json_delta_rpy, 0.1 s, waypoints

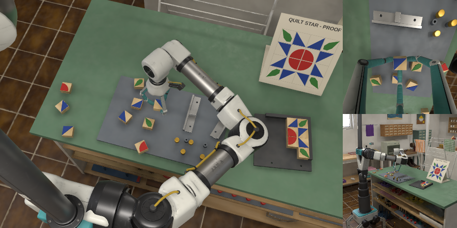R 500 -86 73, 0 1 -100, -91 41 0, 41, tips 0 -27 199, 25 14 199, -21 12 198. Base. Camera -72 -283 1333, 39 10 -91, 25 -97 0

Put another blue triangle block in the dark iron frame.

{"arm": {"position": {"x": -11.5, "y": -90.6, "z": 10.7}, "rotation": {"roll": 0.3, "pitch": 0.4, "yaw": 0.5}, "grip": 0.14, "thumb": {"thumb_x": 0.0, "thumb_y": 8.2, "thumb_z": -2.2}, "index": {"index_x": -8.8, "index_y": -7.6, "index_z": -2.6}, "middle": {"middle_x": 6.0, "middle_y": -3.8, "middle_z": -1.9}}, "base": {"forward": 0.0, "left": -0.4, "turn_left": 0.0}}
